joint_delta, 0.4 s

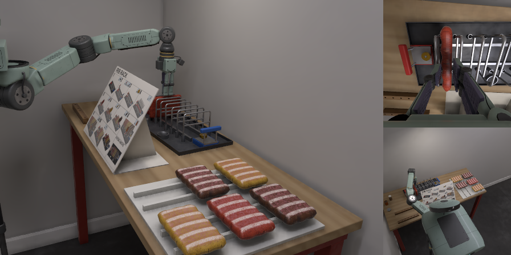R joints -41 110 89 63 72 100 -30, 840 83 133, 0 0 -100, 11 -99 0, 25. Torso joints 613. Base. Camera 275 -1334 505, 42 84 -34, 90 -43 5

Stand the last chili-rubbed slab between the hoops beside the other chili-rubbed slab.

R552539490508501535550510 B500500500
